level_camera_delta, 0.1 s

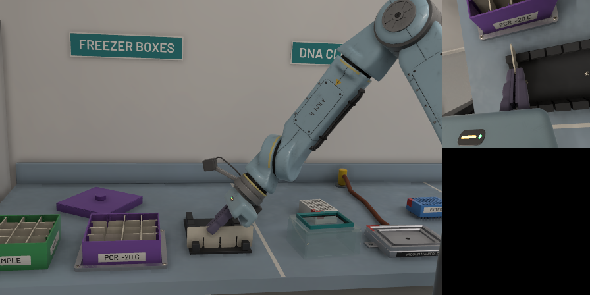R -1 369 891, -67 74 -10, -15 0 99, 1. Camera 419, 1 23 97, 100 -4 0

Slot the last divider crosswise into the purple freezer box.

R500496500500500500499
